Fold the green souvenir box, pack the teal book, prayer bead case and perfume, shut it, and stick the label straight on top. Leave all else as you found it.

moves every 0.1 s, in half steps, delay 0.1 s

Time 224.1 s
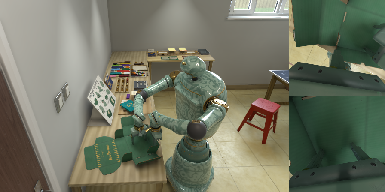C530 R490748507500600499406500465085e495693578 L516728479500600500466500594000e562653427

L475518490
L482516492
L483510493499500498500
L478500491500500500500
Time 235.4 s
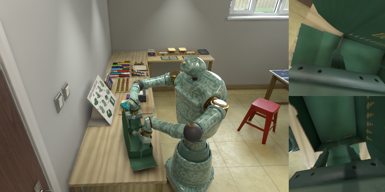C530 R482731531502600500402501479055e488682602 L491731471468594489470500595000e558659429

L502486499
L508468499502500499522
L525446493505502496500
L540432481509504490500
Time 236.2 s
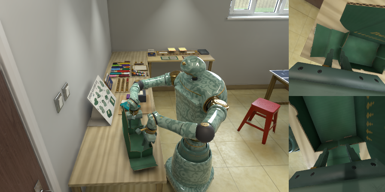C530 R482731531501600499402501479055e488682602 L500717461474597499473494596022e571653420

L514508397512504487500
L513512400512504487500
L510532409512504487500
L505554424513504489500
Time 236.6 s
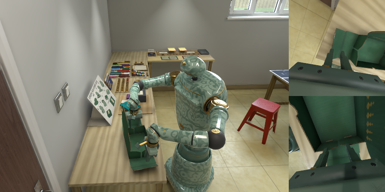C530 R482731531501600500402501479055e488682602 L503718440483598510475486596022e581658415

L498578454513504489500
L494590483513504489500e469540513
L491578499509504490500
L491556505507504495510
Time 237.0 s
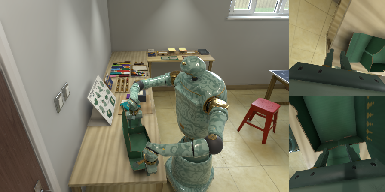C530 R482731531501600500402501479055e488682602 L503733429491597521477478595022e579666416

L492528520515502501500
L489504536525500504519
L488482543530498506500
L488466543532500507506
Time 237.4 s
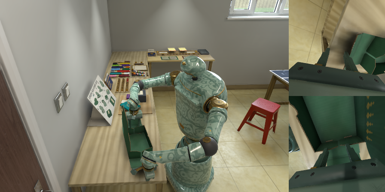C530 R482731531501600500402501479055e488682602 L502739433492594532478467592048e575671418

L490456542532500507500
L490452542531500508500
L487454547521500505500
L487458552
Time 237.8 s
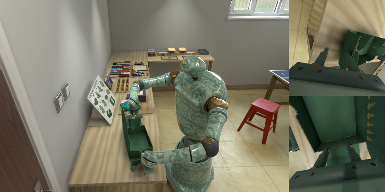C530 R482731531501600500402501479054e488682602 L499731442487584552481446582053e577672417

L483462559
L482470562e481478507
L482480564
L484486563
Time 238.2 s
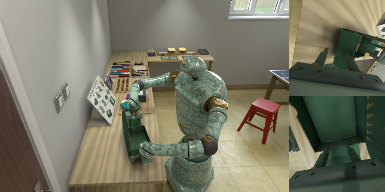C530 R482731531501600499402501479054e488682601 L496723454487582556481443580053e575669418

L486494556
L488502549
L488512543
L489518540
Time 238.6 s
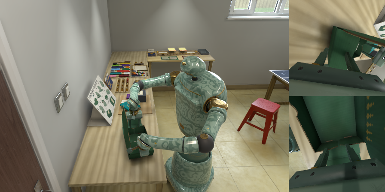C530 R482731531501600499402501479054e488682601 L494721466487582555481443580053e570668420

L491526535
L494528530
L495528523497500499500
L495524517495500498500
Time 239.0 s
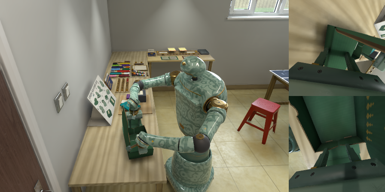C530 R482731531501600499402501479054e488682601 L492726473487582556481443580054e567670422

L496522512486500497500
L496522508477500495500
L498520507468500493500
L499522503463502492500
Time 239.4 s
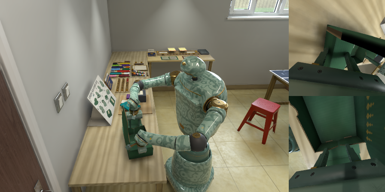C530 R482731531501600499402501479054e488682602 L491730476488587548480451585054e563669425

L499522503462502490500e458466536
L499524503462500490500e457468541
L497528503465500491500e459476545
L497530503466500495497
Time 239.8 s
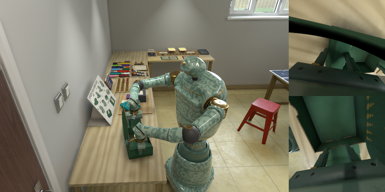C530 R482731531501600499402501479054e488682602 L491735476495597523477477594054e555663432

L499524498468500505500
L500518494470500517491
L500514489479498529500
L500512489487500534491
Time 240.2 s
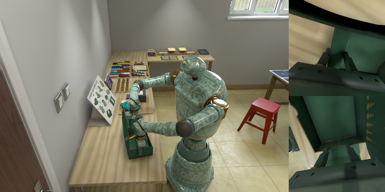C530 R482731531501600499402501479054e489682601 L491740476491600499477499597042e550659438

L500508489492500537500
L501506491491500539496
L502502493488500538500
L501500496489498534500
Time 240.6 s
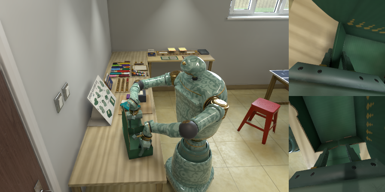C530 R482731531501600499402501479054e489682602 L492742474465593491476500597030e554658433

L499500498492498520500
hold
hold
R501504504
